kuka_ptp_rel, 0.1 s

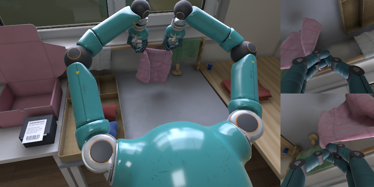R joints 140 61 -63 87 86 -104 -13, 617 -146 258, 42 -1 -91, 33 93 14, 0, tips 0 -4 142, 12 8 146, -12 2 144. L joints 151 45 -75 74 -88 98 127, 615 26 272, 41 -1 -91, 39 90 17, 0, tips 0 4 143, 12 -3 145, -12 -7 146. Torso joints 262. Base. Camera -224 179 721, 74 -15 -65, -20 -98 0

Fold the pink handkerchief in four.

R: PTP_REL {A1 0.03, A2 -0.13, A3 0.01, A4 -0.11, A5 0.30, A6 -0.28, A7 0.17}
L: PTP_REL {A1 0.19, A2 0.12, A3 -0.36, A4 -0.08, A5 0.78, A6 -0.14, A7 -3.20}
L: GRIP(0.2)
